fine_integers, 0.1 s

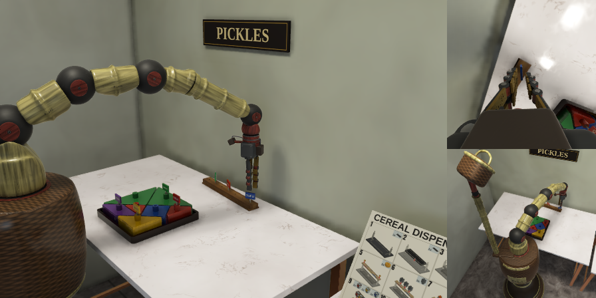R 740 -398 101, 1 0 -100, -99 -17 -1, 19. Base. Camera -617 -1189 757, 79 53 -31, 56 -83 -1
74039,-39754,10090,-24015,20190,-51,1901,0,0,0

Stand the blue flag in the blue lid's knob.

73986,-39622,9328,-24059,20136,-37,1900,1,18,1
